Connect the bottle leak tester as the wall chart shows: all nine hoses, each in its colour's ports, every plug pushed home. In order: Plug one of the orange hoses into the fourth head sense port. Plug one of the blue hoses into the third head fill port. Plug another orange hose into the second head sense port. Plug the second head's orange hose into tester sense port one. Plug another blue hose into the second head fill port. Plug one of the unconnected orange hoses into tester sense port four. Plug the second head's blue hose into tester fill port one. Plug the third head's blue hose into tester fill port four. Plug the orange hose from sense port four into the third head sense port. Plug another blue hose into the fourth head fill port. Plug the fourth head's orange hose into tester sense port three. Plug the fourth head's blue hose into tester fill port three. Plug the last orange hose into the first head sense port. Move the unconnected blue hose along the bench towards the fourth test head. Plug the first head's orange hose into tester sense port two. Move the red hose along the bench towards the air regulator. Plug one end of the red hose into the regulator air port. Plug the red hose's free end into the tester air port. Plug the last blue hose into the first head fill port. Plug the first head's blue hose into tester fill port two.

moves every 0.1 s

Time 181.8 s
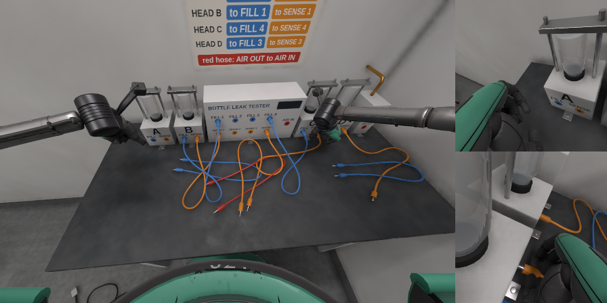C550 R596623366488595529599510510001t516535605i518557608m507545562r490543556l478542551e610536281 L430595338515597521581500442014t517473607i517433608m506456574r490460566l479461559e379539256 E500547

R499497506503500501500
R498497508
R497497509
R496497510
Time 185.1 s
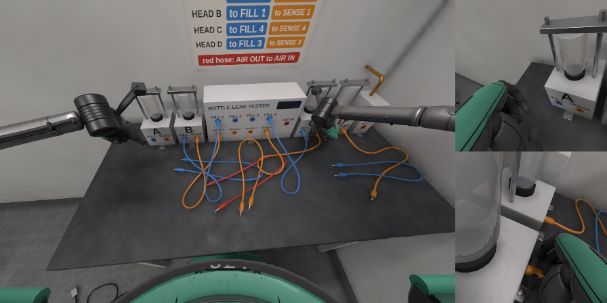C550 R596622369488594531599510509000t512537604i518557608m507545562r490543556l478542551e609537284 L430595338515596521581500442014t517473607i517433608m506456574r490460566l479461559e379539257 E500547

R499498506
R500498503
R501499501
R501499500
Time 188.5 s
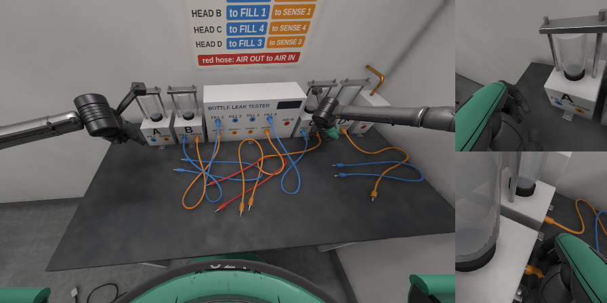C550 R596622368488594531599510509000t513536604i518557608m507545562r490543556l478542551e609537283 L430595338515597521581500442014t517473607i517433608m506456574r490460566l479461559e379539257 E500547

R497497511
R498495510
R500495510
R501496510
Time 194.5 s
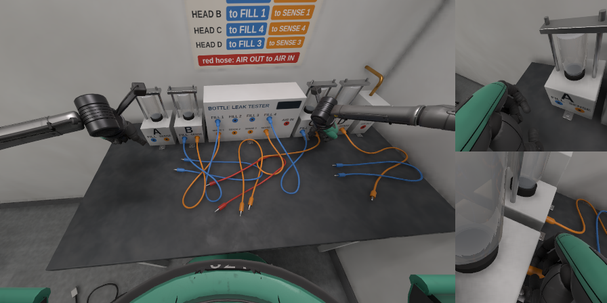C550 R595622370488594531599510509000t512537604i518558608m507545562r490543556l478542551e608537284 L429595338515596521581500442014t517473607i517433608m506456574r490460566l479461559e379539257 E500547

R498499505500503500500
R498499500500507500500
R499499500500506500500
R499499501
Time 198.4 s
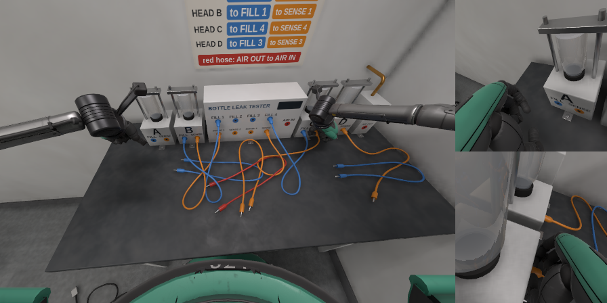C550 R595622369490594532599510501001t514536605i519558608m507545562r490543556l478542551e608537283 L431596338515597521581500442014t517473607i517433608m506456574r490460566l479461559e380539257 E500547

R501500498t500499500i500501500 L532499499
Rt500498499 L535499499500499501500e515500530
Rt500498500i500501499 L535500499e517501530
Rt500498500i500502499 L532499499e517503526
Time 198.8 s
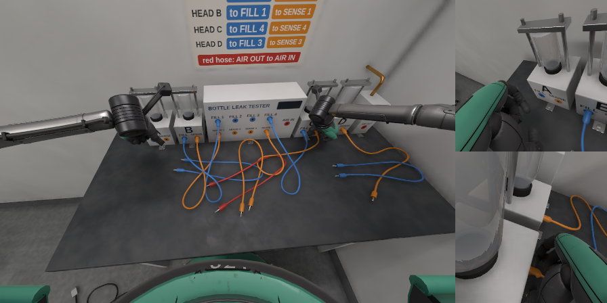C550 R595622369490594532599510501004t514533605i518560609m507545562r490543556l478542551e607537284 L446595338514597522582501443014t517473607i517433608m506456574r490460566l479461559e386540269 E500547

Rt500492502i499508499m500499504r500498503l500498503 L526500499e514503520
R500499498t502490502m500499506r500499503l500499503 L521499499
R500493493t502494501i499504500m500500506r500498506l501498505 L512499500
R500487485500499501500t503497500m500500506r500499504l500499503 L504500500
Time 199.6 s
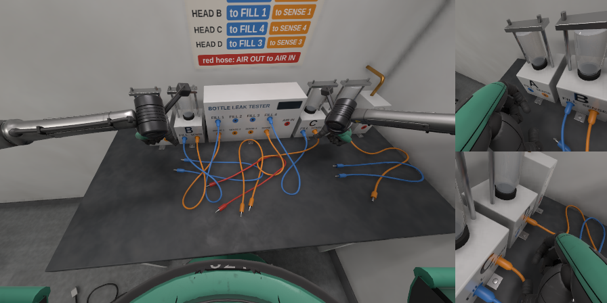C550 R597613355486594530597507523015t518526607i517567608m507543573r490541564l478540558e621532268 L455595338515597521582500443014t517473607i517433608m506456574r490460566l479461559e392541277 E500547

R503477465500468497500m500500501r500500502l501500501
R503477468500469497500
R502477473501472497500r500499501l500499501
R502477477501475498500
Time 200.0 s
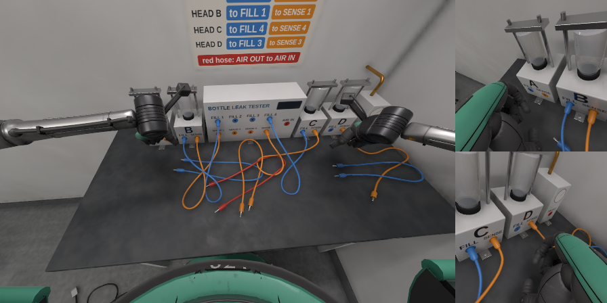C550 R598605342479595523581503559014t518527607i517567608m507543574r490541566l479540559e630535243 L455595338515597521582500443014t517473607i517433608m506456574r490460566l479461559e392541277 E500547

R502480479501481498500
R502485481501488499500
R501492488500494500500
hold
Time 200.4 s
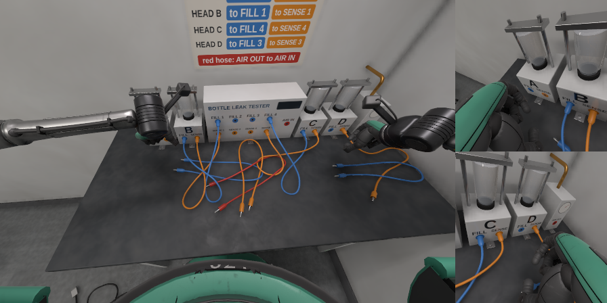C550 R598597333476595519564500577014t518527607i517567608m507543574r490540566l478539559e631539228 L455595338514597521582500443014t517473607i517433608m506456574r490460566l479461559e392541277 E500547

hold
R500500501500500500500
B500500499
B500500490
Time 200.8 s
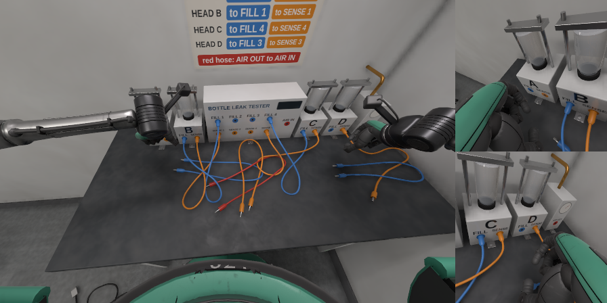C550 R598597333476595519563500577014t518527607i517567608m507543574r490540566l478539559e632539228 L455595338514597521582500443014t517473607i517433608m506456574r490460566l479461559e392541276 E500547

B499501474
B498502457
B498503445
B498503440
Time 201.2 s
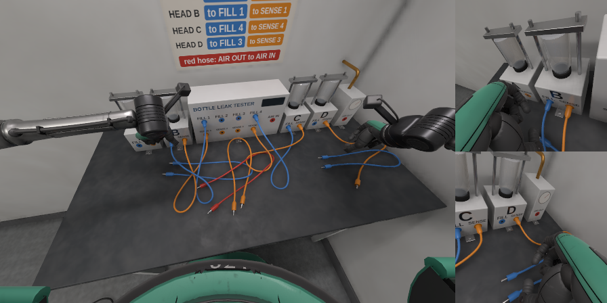C550 R598597333476595519563500577014t518527607i517567608m507543574r490540566l478539559e631539228 L455595338515597521582500443014t517473607i517433608m506456574r490460566l479461559e392541277 E500547

B498503442
B498502452
B498501468
B499500486
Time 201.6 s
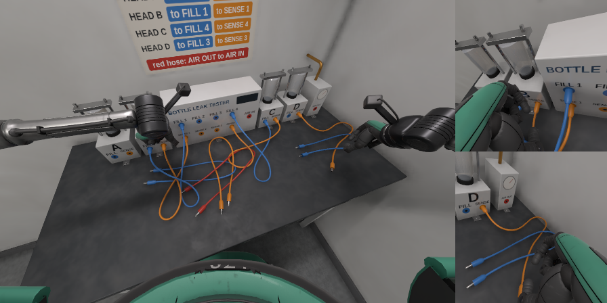C550 R598597333476595519563500577014t518527607i517567608m507543574r490540566l478539559e631539228 L455595338514597521582500443014t517473607i517433608m506456574r490460566l479461559e392541277 E500547

hold
hold
L500500500
hold
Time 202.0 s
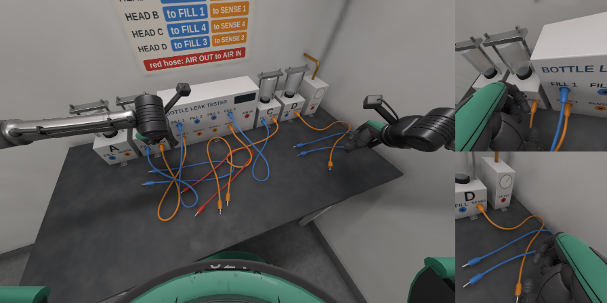C550 R598597333476595519563500577014t518527607i517567608m507543574r490540566l478539559e632539228 L455595338514597521582500443014t517473607i517433608m506456574r490460566l479461559e392541276 E500547

hold
hold
hold
R498499499500500502500
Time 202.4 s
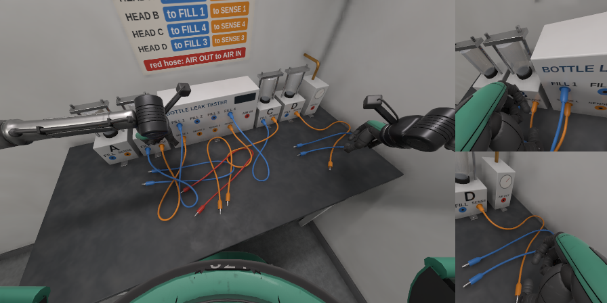C550 R598597333476595519563501577014t518527607i517567608m507543574r490540566l478539559e631539228 L455595337514597521582500443014t517473607i517433608m506456574r490460566l479461559e392541277 E500547

R487495496500501511500
R474490493500503522500
R465484492499506531500
R461480493498508537500
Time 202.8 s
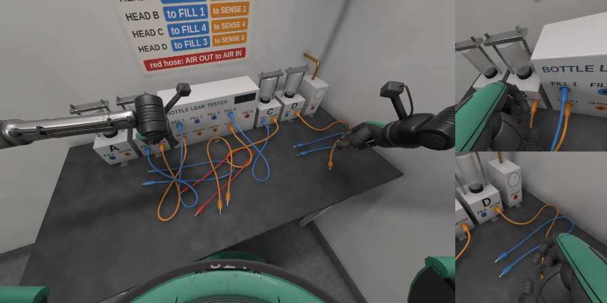C550 R585591331446581521564524573014t518527607i517567608m507543574r490540566l478539559e631540225 L455595338514597521582500443014t517473607i517433608m506456574r490460566l479461559e392541277 E500547

R459474496498510542500
R461469500497512545500e499506491
R468464504495514547500e499508493
R475462508494516547500e499506496
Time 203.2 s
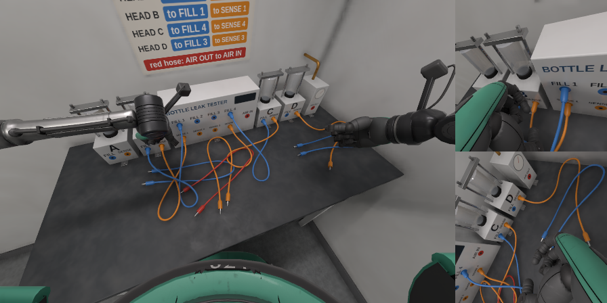C550 R569576331412534532547566559014t518527607i517567608m507543574r490540566l478539559e631542221 L455595337514597521582500443014t517473607i517433608m506456574r490460566l479461559e392541277 E500547

R485461513493518546500e499505499
R494461517492519545500
R503464520492520544500
R510467522491521544500
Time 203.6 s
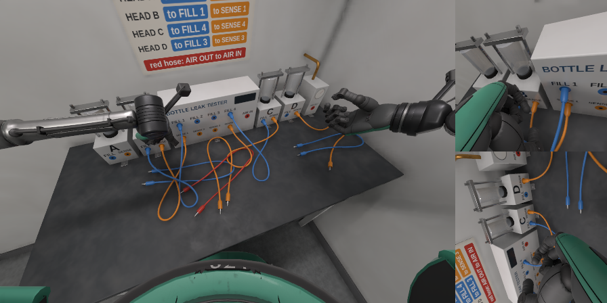C550 R567558340420482557508591541014t518527607i517567608m507543574r490540566l478539559e631543221 L455595337514597521582500443014t517473607i517433608m506456574r490460566l479461559e392541277 E500547

R519473523489522543500
R525479523488522542500
R530487523487523541500
R532493522487522538500
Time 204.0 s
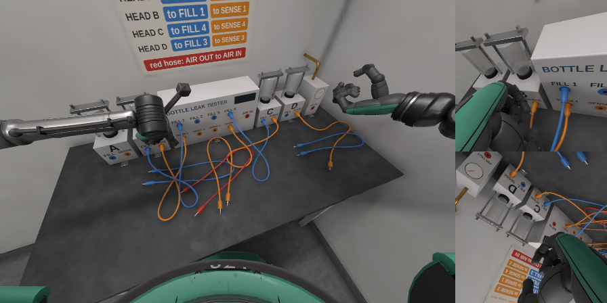C550 R578550350458459581468590529014t518527607i517567608m507543574r490540566l478539559e631541223 L455595338514597521582500443014t517473607i517433608m506456574r490460566l479461559e392541277 E500547

R522498514491514525500
R510500506496507512500
R505501502498504506500
R504501501498502504500
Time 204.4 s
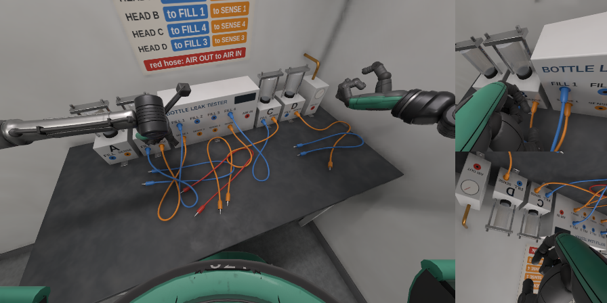C550 R586550354482459589449582527014t518527607i517567608m507543574r490540566l478539559e631539225 L455595338514597521582500443014t517473607i517433608m506456574r490460566l479461559e392541277 E500547

R504501501498502504500
R504501502498503504500
R504502502498503504500
R504502502498502504500
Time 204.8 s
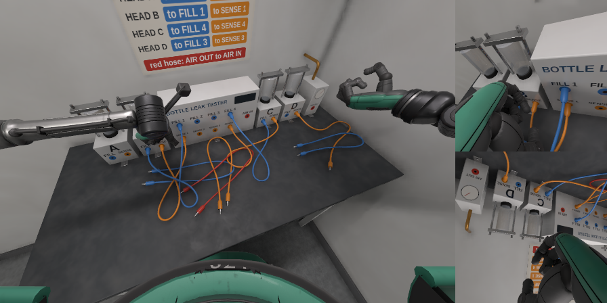C550 R588550355487460591445579527014t518527607i517567608m507543574r490540566l478539559e631537225 L455595338514597521582500443014t517473607i517433608m506456574r490460566l479461559e392541277 E500547

R505501502498502504500
R505501501498503504500
R504501501498503504500
R504501502498503504500
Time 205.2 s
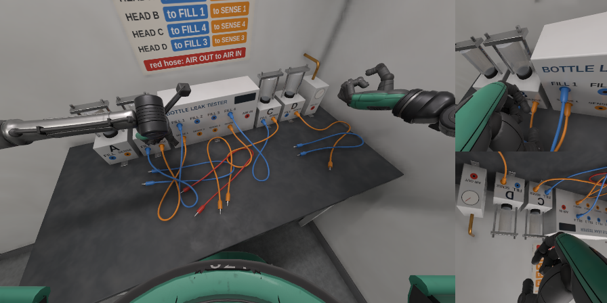C550 R590551356493462592441576527014t518527607i517567608m507543574r490540566l478539559e631536225 L455595338514597521582500443014t517473607i517433608m506456574r490460566l479461559e392541277 E500547

R506500502498503504500
R506501501498503504500e500490502 Le500501500
R504501502498503504500e499487503
R502501502498502504500e500488505 Le499498500
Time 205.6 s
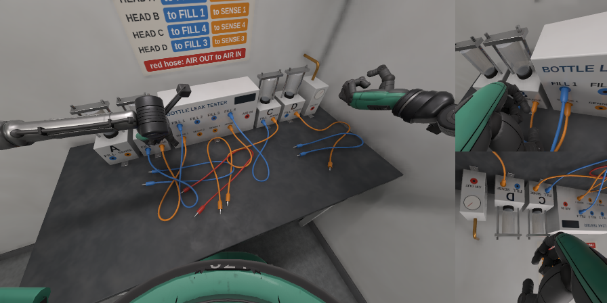C550 R592552357499465594437573527014t518527607i517567608m507543574r490540566l478539559e632533226 L455596338514597521582500443014t517473607i517433608m506456574r490460566l479461559e392542277 E500547

R502500502498502504500
R504503502498502505500
R509504504496506510500
R513511505492509516500
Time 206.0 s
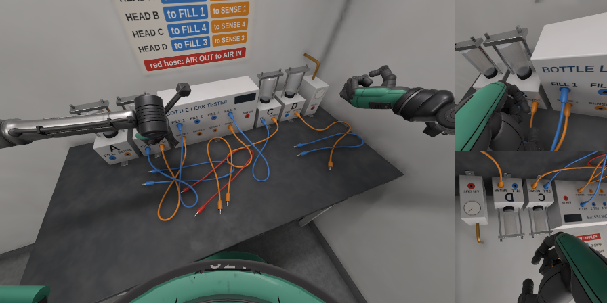C550 R596554359509470595430566527014t518527607i517567608m507543574r490540566l478539559e631530228 L455595338514597521582500443014t517473607i517433608m506456574r490460566l479461559e392541277 E500547

R516514506490512520500
R518515506489513522500
R520524505485516529500
R521533504481519535500
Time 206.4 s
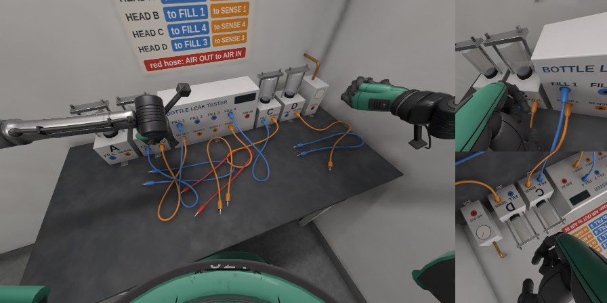C550 R605564361536499593416542534014t518527607i517567608m507543574r490540566l478539559e631525231 L455595338514597521582500443014t517473607i517433608m506456574r490460566l479461559e392541277 E500547

R518539502478521538500
R513542499477521539500
R506544495477521538500
R499544492476520537500
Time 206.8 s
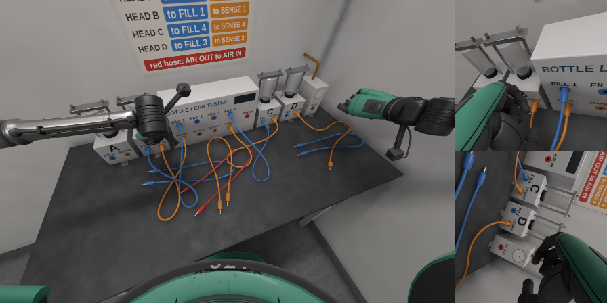C550 R611584359548552570415508553014t518527607i517567608m507543574r490540566l478539559e630520239 L455595338514597521582500443014t517473607i517433608m506456574r490460566l479461559e392541277 E500547

R492543489475520537500
R487540488474520537500
R481536487474519537500
R477531488474518536500
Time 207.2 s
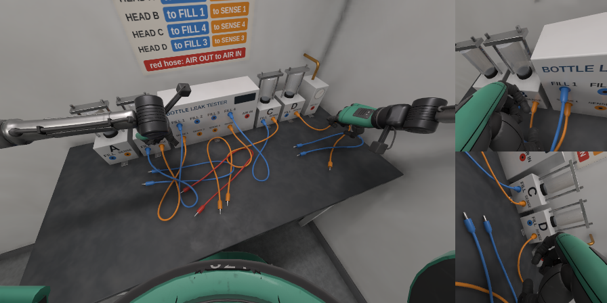C550 R603603352522593531435490575014t518527607i517567608m507543574r490540566l478539559e620505256 L455595338514597521582501443014t517473607i517433608m506456574r490460566l479461559e392541277 E500547

R474525491475516533500e451475556
R473519493477514530500e466496541
R476514493479513527500e483508526
R479510496482511523500e493513517
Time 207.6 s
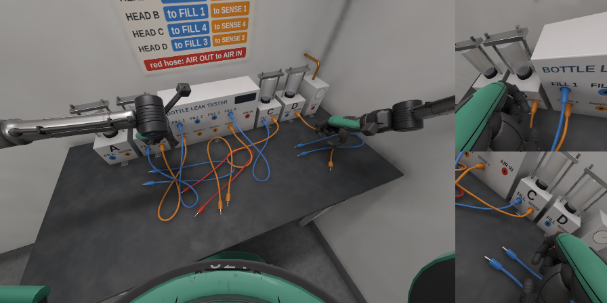C550 R593610348487599501454493588014t518527607i517567608m507543574r490540566l478539559e605500274 L455596337514597521582500443014t517473607i517433608m506456574r490460566l479461559e392541276 E500547

R481507499485509519500e499516512
R485505500487508515500e502515508
R492502501493505509500
hold
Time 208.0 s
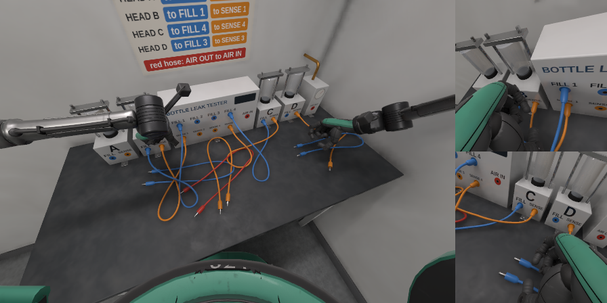C550 R586613348465593487465500594014t518527607i517567608m507543574r490540566l478539559e605506278 L455596338514597521582500443014t517473607i517433608m506456574r490460566l479461559e392541277 E500547

hold
R500499499500500500500
hold
R500500500
R498501500500500499500t500503500i501496500
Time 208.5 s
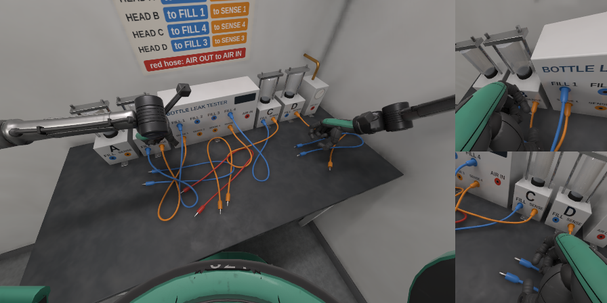C550 R586612348465593487465500594014t518527607i517567608m507543574r490540566l478539559e605506278 L455596338514597521582500443014t517473607i517433608m506456574r490460566l479461559e392541277 E500547

R492503497502500496500t500504499i501496499e503497495
R486505495503500492500t501512495i502490495m500500497r500500498l501501498e507497491
R485508495504500489500t500501499i500499499m499500500r500501500l501500500e510500490
R486511496505500487500t500505498i501494498m500500499r500500499l500500499e510504492
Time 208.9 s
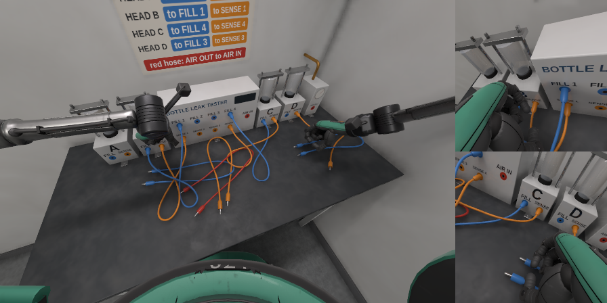C550 R581615346475596490465500594002t518535604i519559605m506543573r490540565l479539558e607505276 L455595338514597521582500443014t517473607i517433608m506456574r490460566l479461559e392541277 E500547

R487514496506501487500t499496503i499504503m500500502r500500501l500500501e509508495
R489517496505500487500l500500501
R491517497504500489500t500496502
R493517498504500492500
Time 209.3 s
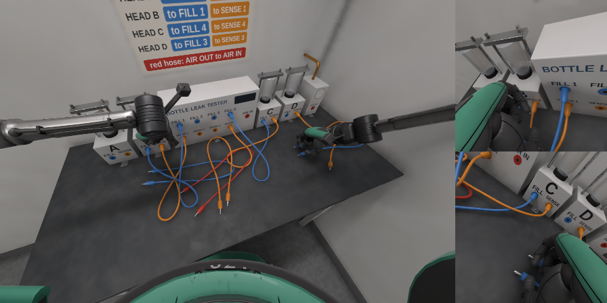C550 R577622345493600497465500594007t517531607i518563608m506543574r490540566l479539559e610509275 L455595337514597521582500443014t517473607i517433608m506456574r490460566l479461559e392541277 E500547

R496516498
R498514499
R498511499
R499509499500500500500
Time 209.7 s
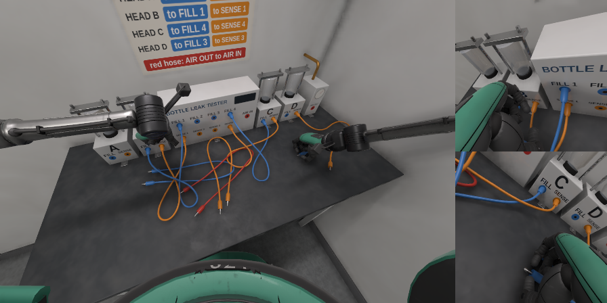C550 R576628345497600499465500594008t518531607i518563608m506543574r490540566l479539559e613516275 L455595338514597521582500443014t517473607i517433608m506456574r490460566l479461559e392541277 E500547

R501505496500499500500
R502501493500497500500
R503501490500495500500
R503501490500494500500
